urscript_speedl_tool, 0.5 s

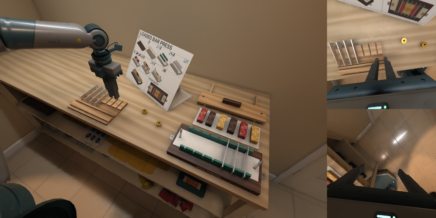R 578 436 139, 0 100 0, 22 0 -98, 128. L -231 450 531, 1 100 0, 89 -1 -46, 20. Base. Camera 562, 0 72 70, 100 0 0

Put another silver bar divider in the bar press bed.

speedl(in_tool([-0.001, 0.000, 0.000, 0.00, 0.00, 0.00]), a=5) # right
rq_move(0) # right
speedl(in_tool([0.014, -0.180, 0.055, 0.00, 0.00, 0.00]), a=5) # left
rq_move(216) # left
set_base([0.000, 0.000, 0.000])
